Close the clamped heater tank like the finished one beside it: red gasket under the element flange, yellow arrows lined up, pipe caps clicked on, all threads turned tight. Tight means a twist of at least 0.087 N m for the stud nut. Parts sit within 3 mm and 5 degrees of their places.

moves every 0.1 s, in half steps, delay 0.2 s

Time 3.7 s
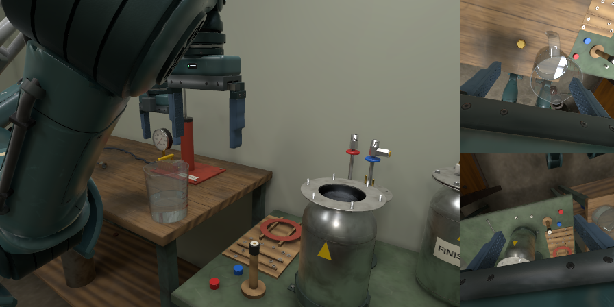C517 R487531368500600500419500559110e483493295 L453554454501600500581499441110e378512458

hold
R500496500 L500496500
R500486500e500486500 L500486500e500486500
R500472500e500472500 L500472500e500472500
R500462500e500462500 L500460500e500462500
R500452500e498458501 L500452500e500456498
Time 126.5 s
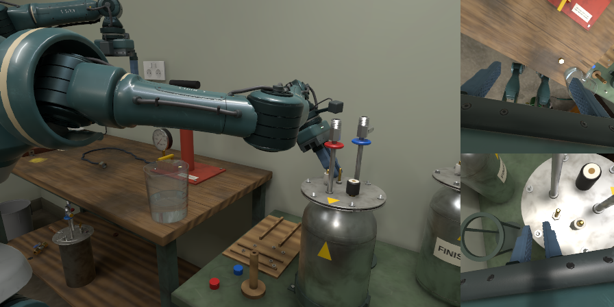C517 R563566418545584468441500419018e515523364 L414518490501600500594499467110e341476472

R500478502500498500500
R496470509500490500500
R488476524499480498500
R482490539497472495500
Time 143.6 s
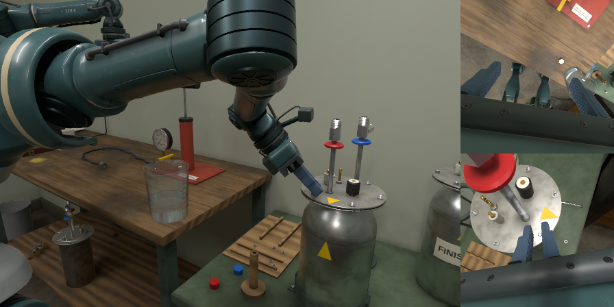C517 R543565393567574492489499401014e504495328 L415518490501600500594499467110e341476472

R539500491
R537500501
R514504512
R480500516
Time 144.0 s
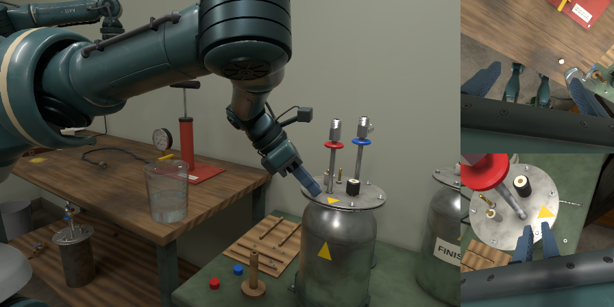C517 R545564392567574493490500401014e502493327 L414518490501600500594499467110e341476472

R459498508
R463500499
R486500488
R520502484
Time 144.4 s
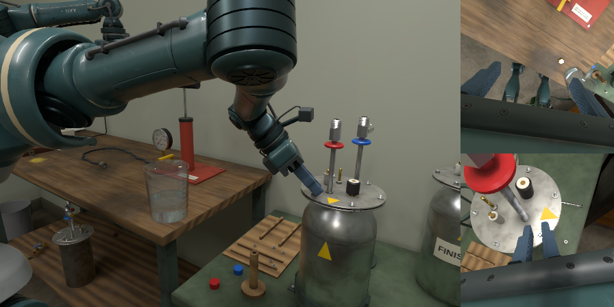C517 R543564393567574492489499401014e504495328 L415518490501600500594499467110e341476472

R540502489e496500493
R535502492
hold
hold
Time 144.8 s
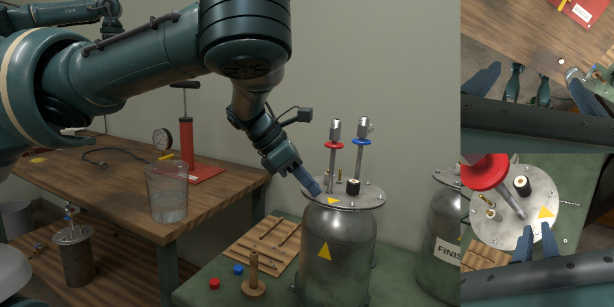C517 R545564392567574493490500401014e502493327 L414518490501600500594499467110e341476472

hold
hold
hold
hold
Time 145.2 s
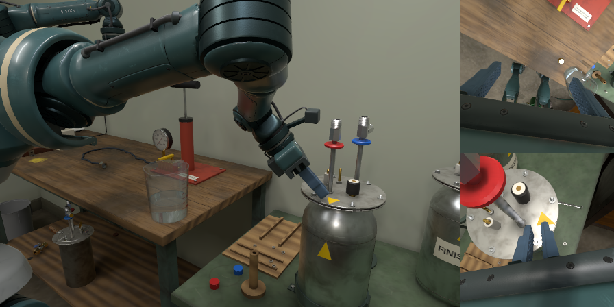C517 R547564391567574493489500401014e502494327 L414518490501600500594499467110e341476472

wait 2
R501502511
R498502518
R479500517
R461498507
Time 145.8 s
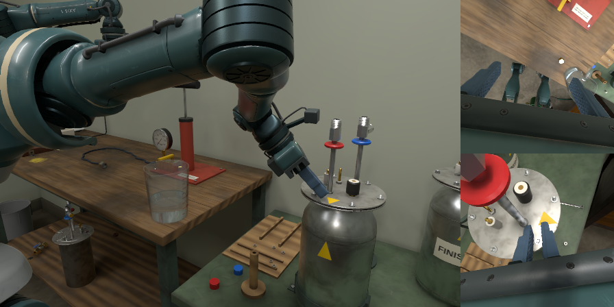C517 R547565392567574493489500401014e503494327 L414518490501600500594499467110e341476472

R463500499
R486500490
R520500486
R539500491
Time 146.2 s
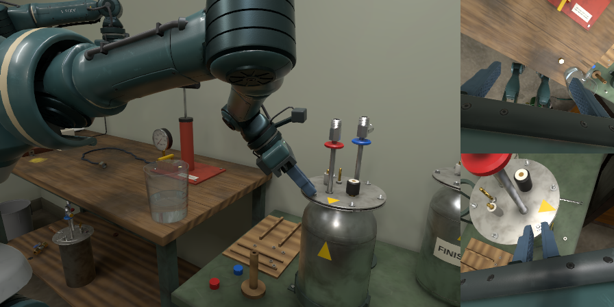C517 R541565393567574492489499401014e504495328 L414518490501600500594499467110e341476472

R533502502
R512502511
R480500516
R461498509
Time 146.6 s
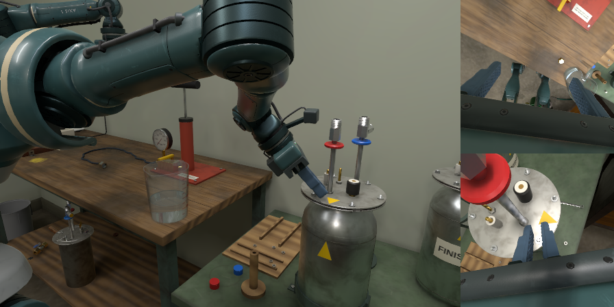C517 R547565392566574493489500401014e503494327 L414518490501600500594499467110e341476472

R463502499
R486500490
R520502484
R540502489
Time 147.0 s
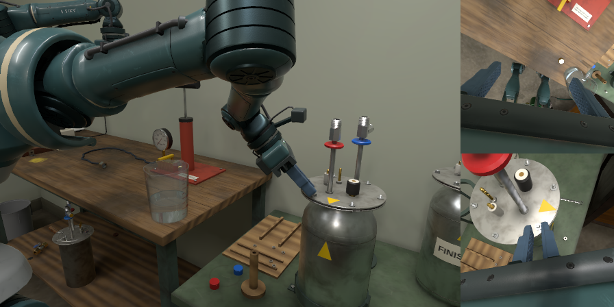C517 R541565393567574492489499401014e504495328 L414518490501600500594499467110e341476472

R534500502
R514502512
R480500516e509516506
R459498508
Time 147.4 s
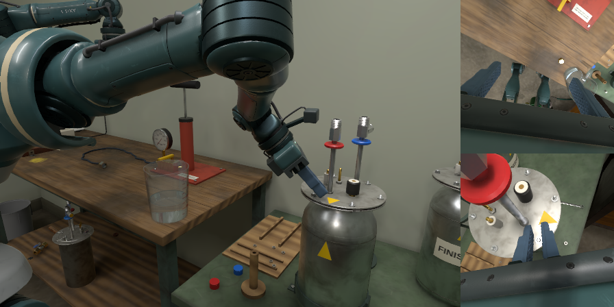C517 R547565392566574493489500401014e503493328 L414518490501600500594499467110e341476472

R462502497
R482502489
R520500486
R541502492
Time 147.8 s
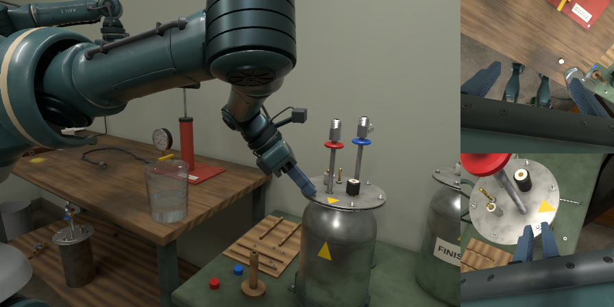C517 R541565392567574492489499401014e504495328 L414518490501600500594499467110e341476472

R536502503
R516508512
R480500516
R459496508
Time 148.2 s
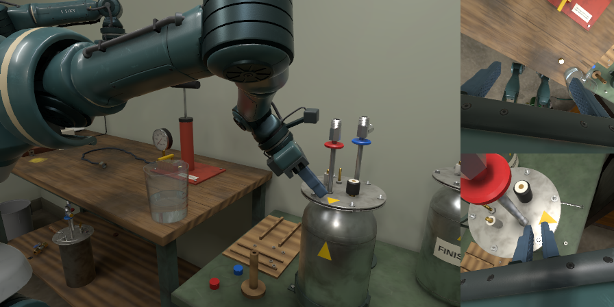C517 R547565392566574493489500401014e503494327 L415518490501600500594499467110e341476472

R462502497
R478502490
R518500486
R541502492
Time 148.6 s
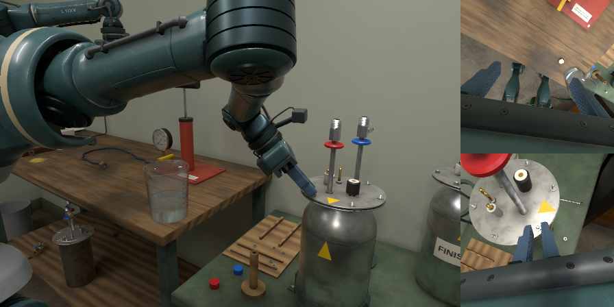C517 R541565392567574492489499401014e504495328 L414518490501600500594499467110e341476472

R536502503
R516504512
R480500516
R459498506
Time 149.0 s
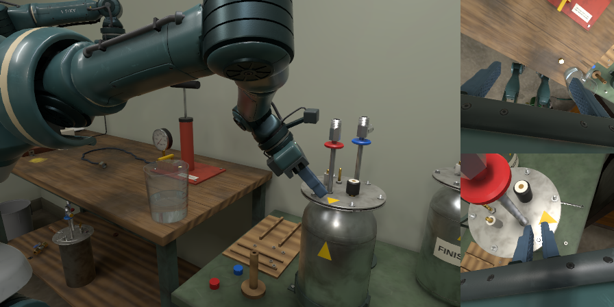C517 R547565392566574493489500401014e503494328 L415518490501600500594499467110e341476472

R462502497
R482502489e491498485
R518500486
R539502491
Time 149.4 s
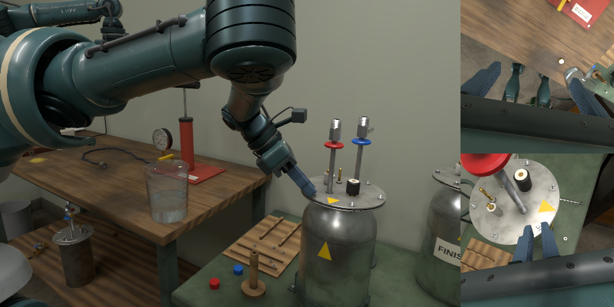C517 R541565392567574492489499401014e504494328 L414518490501600500594499467110e341476472

R536502503
R518506511
R492500508500500500503
R478498499
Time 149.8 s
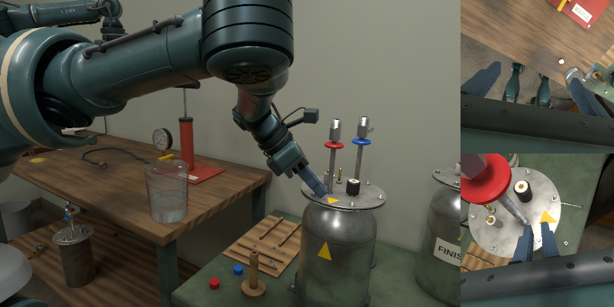C517 R547565392566574493489500401014e503494327 L415518490501600500594499467110e341476472

R483500496
hold
hold
hold
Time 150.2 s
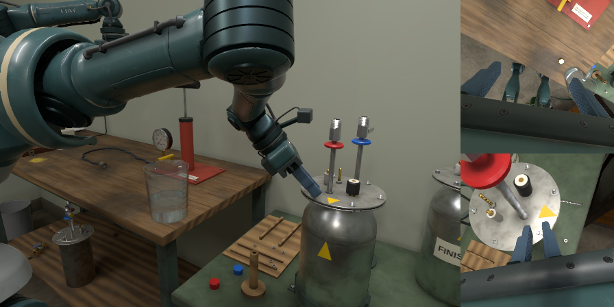C517 R544565392567574493489500401017e503495328 L414518490501600500594499467110e341476472

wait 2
R500500500500512500500
R500500500500524500500
R500500500500528500500
R500500498500526498500
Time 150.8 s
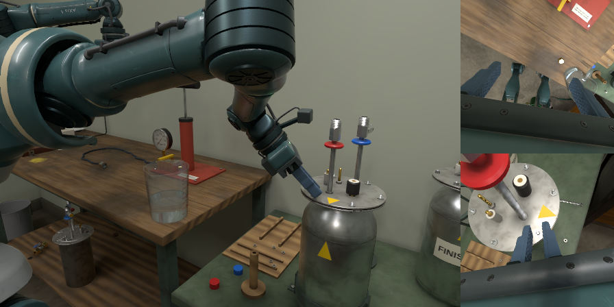C517 R544565392566574490486500401017e504495328 L414518490501600500594499467110e341476472

R500498498500516498500
hold
R500500500
R500502500500500500483
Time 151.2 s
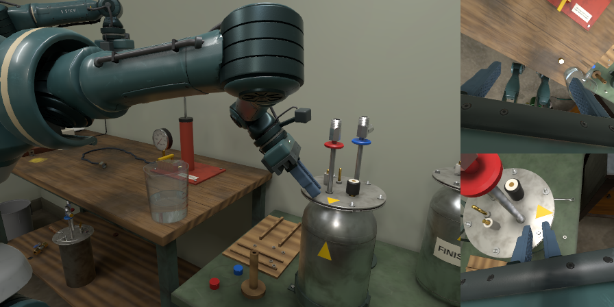C517 R544565392564574479469500405017e507500333 L414518490501600500594499467110e341476472

hold
R500500500
hold
R500500502500502500500
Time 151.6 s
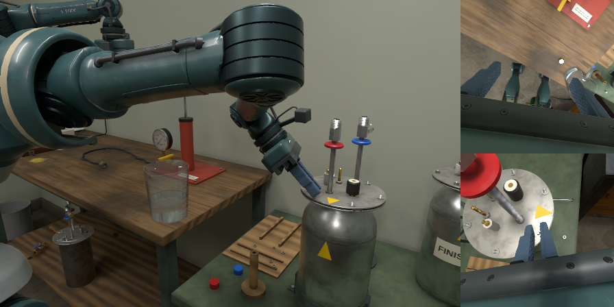C517 R544565392564574479469500405010e507500333 L414518490501600500594499467110e341476472

R500500500500514500500
R500500500500528500500
R500500500500536500500
R500500498500538500500
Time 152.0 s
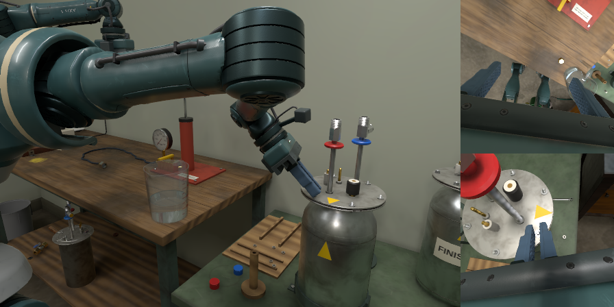C517 R544565392563574476465500406009e508501334 L414518490501600500594499467110e341476472

R502500499500536498500
R502500499500536498500
R502500499500536498500
R502500499500532498500
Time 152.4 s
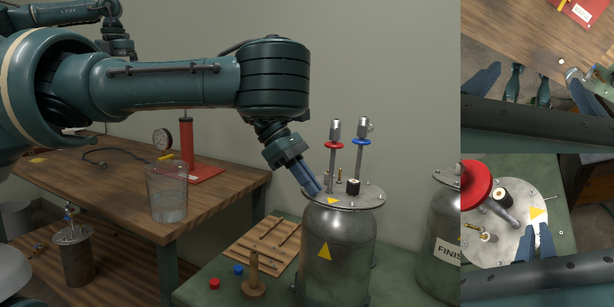C517 R543565391554574460441499419009e511508340 L414518490501600500594499467110e341476472

R502500500500518498500
hold
hold
R502500500500502498510
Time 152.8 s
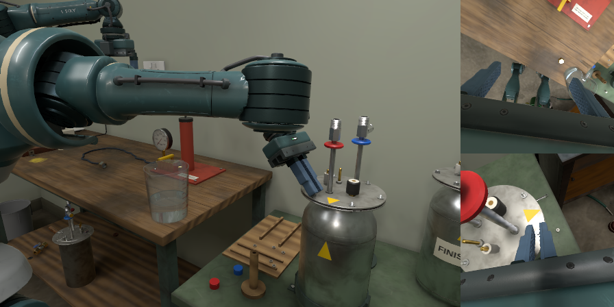C517 R543565391544574450426499433009e513512345 L414518490501600500594499467110e341476472

R502500500500502500506
hold
hold
R500500500500494498500
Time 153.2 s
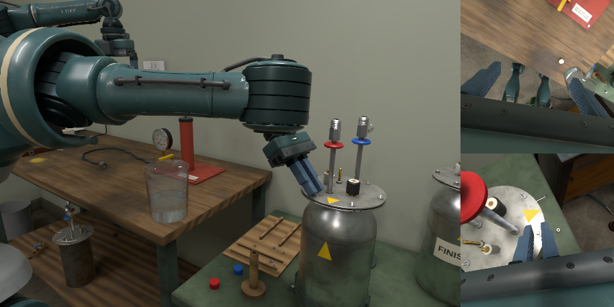C517 R543565391544574450425500434015e513512345 L414518490501600500594499467110e341476472

R502500500500482500500
R502500500500472500500
R500500500500468500500
R500500500500466502500
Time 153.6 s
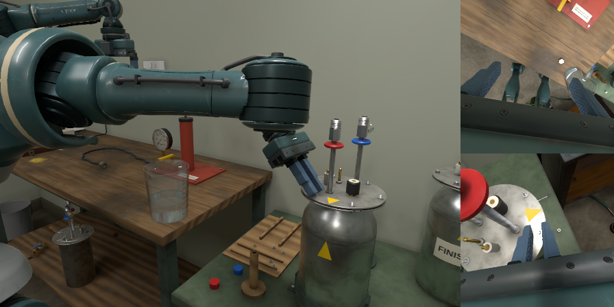C517 R544565391547574452429500429015e512511344 L414518490501600500594499467110e341476472

R501500502500466502500
R501500502502466500500
R500500502502466500500
R500500502500466502500
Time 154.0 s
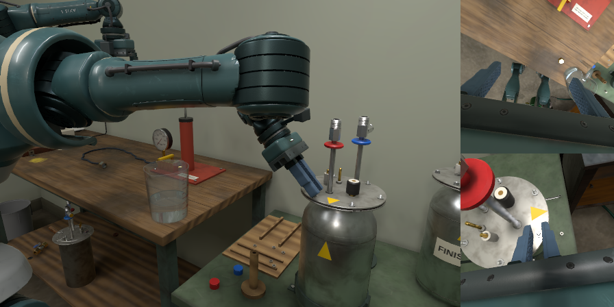C517 R544565392557574465449499414015e510505338 L414518490501600500594499467110e341476472

R500500502500466502500e481476468
R500500502500466500500
R501500502500468500500
R507500498500478500500
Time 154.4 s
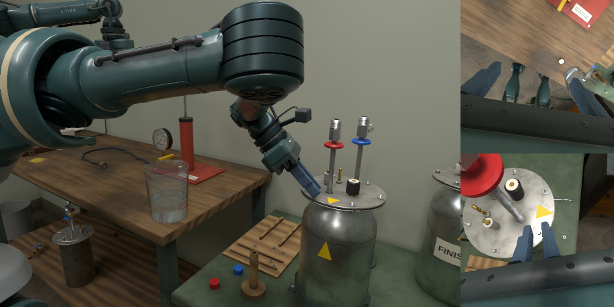C517 R544565392564574482473500404015e506499332 L414518490501600500594499467110e341476472

R517500490502490500500
R518500494
R512500509
R491500518
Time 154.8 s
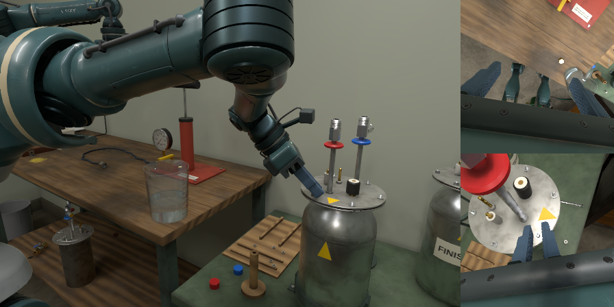C517 R546565392567574493490500401015e503494327 L414518490501600500594499467110e341476472

R466500512
R461500501
R465504491499498504497
R499498487
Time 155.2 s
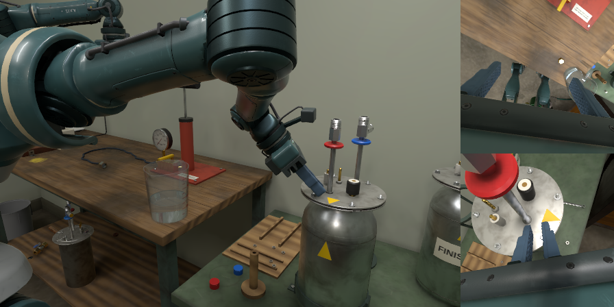C517 R545564393568573493489500401016e504495328 L415518490501600500594499467110e341476472

R532502487
R540502498
R533506508
R505506512500500500503
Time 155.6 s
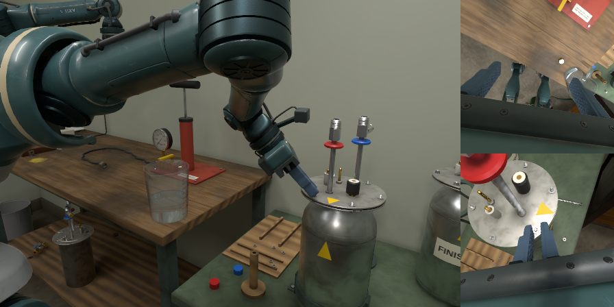C517 R543564392566575494490500400013e502493327 L414518490501600500594499467110e341475472

R483498504
R480498497
hold
R499500498
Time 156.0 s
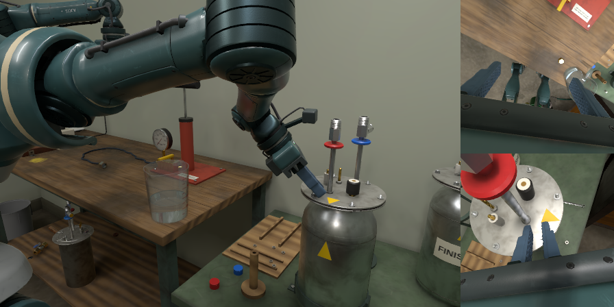C517 R545565393567574493490500401016e503494328 L414518490501600500594499467110e341476472

hold
hold
hold
hold
R500500502500490500500
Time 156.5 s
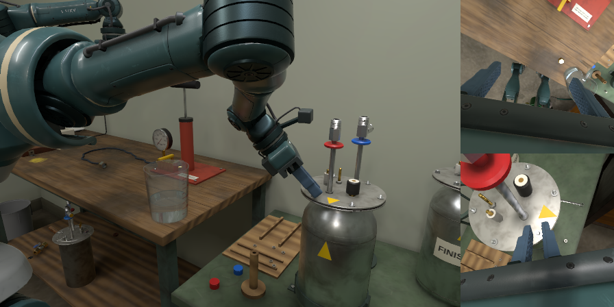C517 R544565392567574493490500401016e503494328 L414518490501600500594499467110e341476472

R500500502500478500500
R500500502500474500500
R500502500500476500500
R500502500500486500500
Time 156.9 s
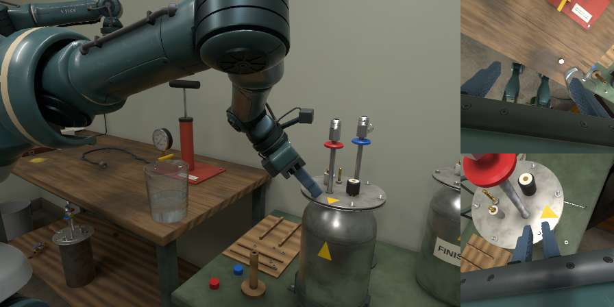C517 R544565393567574500500500400016e501492326 L414518490501600500594499467110e341476472

hold
hold
R500500500500500502484
hold
hold
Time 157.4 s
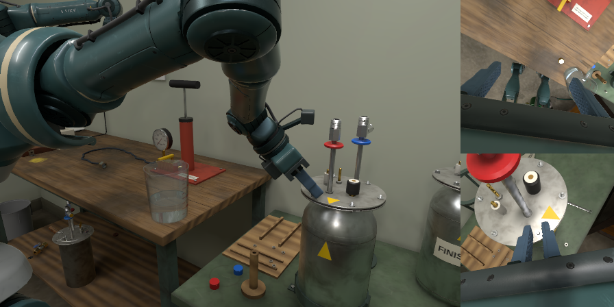C517 R544565393567574506509500400016e499489324 L414518490501600500594499467110e341476472

hold
R500500502500502498500
R500500500500516498500
R500500500502530500500
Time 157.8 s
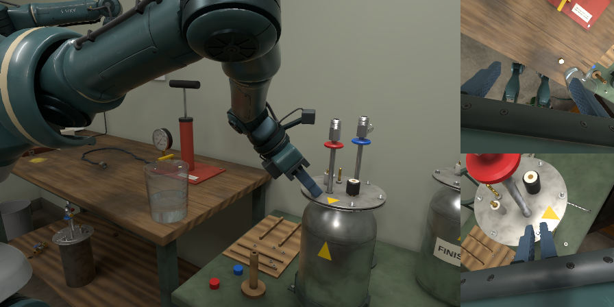C517 R544565393566575506509500400010e499489324 L414518490501600500594499467110e341476472

R500500498502536500500
R500500498500538498500
R500500498500538498500
R500500500500538500500
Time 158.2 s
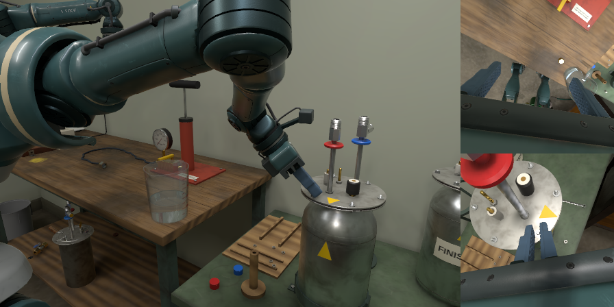C517 R544565392567574494491500400010e503493327 L414518490501600500594499467110e341476472

R500500500502536500500
R500500500502530499500
R502500500500518498500
hold
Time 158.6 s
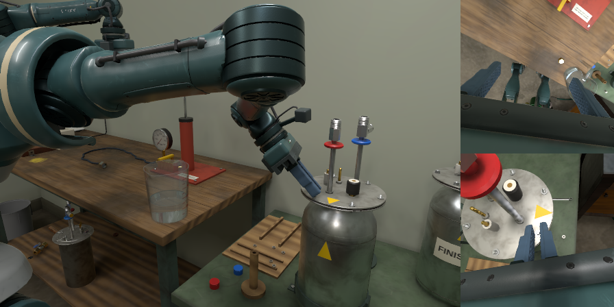C517 R544565392562575476464499407010e508501334 L414518490501600500594499467110e341476472

hold
R502500500500500500510
R501496502500500500507
R500482502501498502500
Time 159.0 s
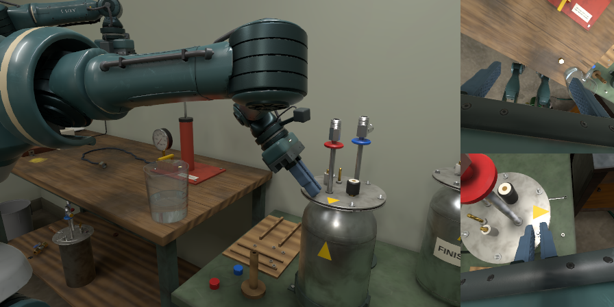C517 R544565392560574470456500410010e509503336 L414518490501600500594499467110e341476472

R491470502503498505500
R460480511505498512500
R431502520510496519506
R414530530511496523500
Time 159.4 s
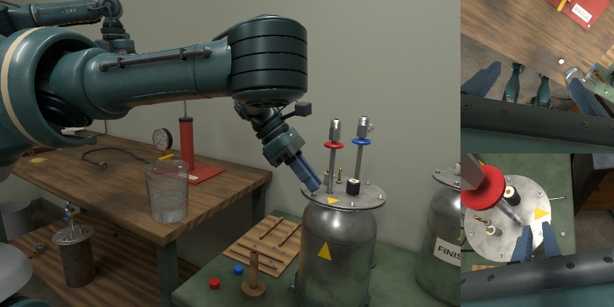C517 R543561392559576472457500410017e509502335 L414518490501600500594499467110e341476472

R409552533512498526513
R417570537514502528500
R427580537515506532508
R437590538515510532500
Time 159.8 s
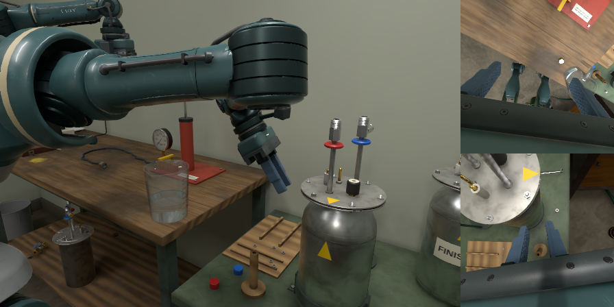C517 R526567398546586479459500409031e509504337 L414518490501600500594499467110e341476472

R444594535517512533506
R449598531517512531500
R450598529517510531505
R449598524517510529500
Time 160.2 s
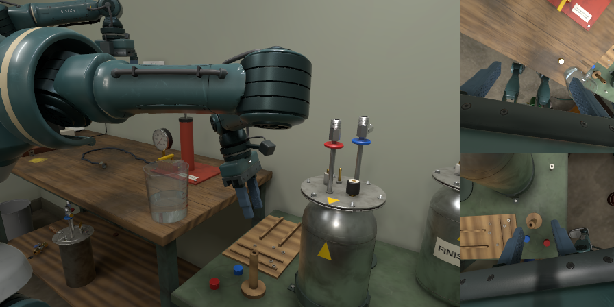C517 R511586406523596487453500412045e512510343 L414518490501600500594499467110e341476472

R448598520518508527500
R448598518517508525500
R449598516517506525500
R451594513517506523500
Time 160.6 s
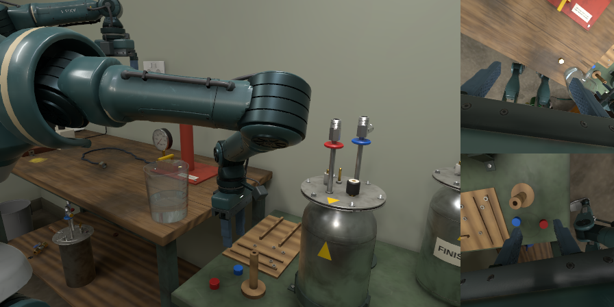C517 R500607412501600499446500416050e513517347 L414518490501600500594499467110e341476472

R459588508516506520500e497542522
R472570505512504517500e498532518
R486546505509502513500e497522512
R496524501
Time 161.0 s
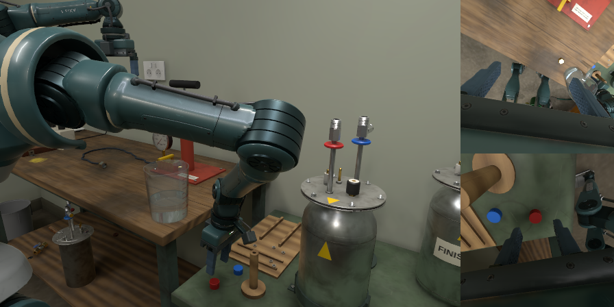C517 R490628415484598511442500419050e513527352 L414518490501600500594499467110e341476472

R498508500
hold
hold
hold
